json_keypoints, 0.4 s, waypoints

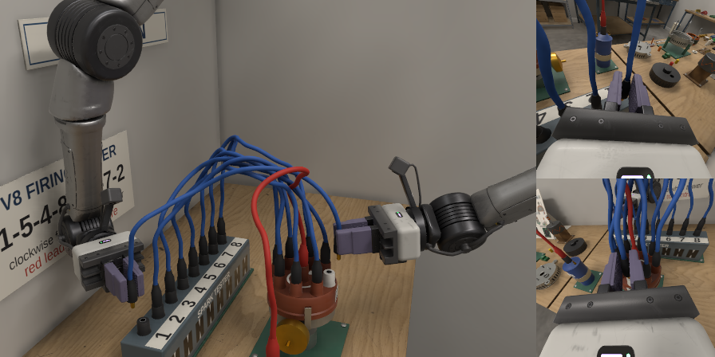R -165 36 204, -29 95 -11, 96 29 -1, 14. L -292 330 157, -62 -78 -9, -78 62 0, 14. Base. Camera -857 -17 560, 91 22 -35, 24 -97 0
{"right": {"points": [-130.6, -78.4, 217.5, -181.8, 30.7, 204.6, -148.8, 40.7, 204.2]}, "left": {"points": [-217.2, 422.9, 168.5, -305.3, 340.4, 157.5, -278.4, 318.9, 157.3]}, "base": [0.0, 0.0, 0.000]}

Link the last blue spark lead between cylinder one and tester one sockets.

{"right": {"points": [-137.6, -65.9, 207.2, -179.3, 46.5, 196.4, -160.1, 51.9, 196.3]}, "left": {"points": [-228.4, 413.1, 162.7, -304.5, 320.4, 152.1, -287.6, 308.8, 152.1]}, "base": [0.0, -0.1, 0.000]}
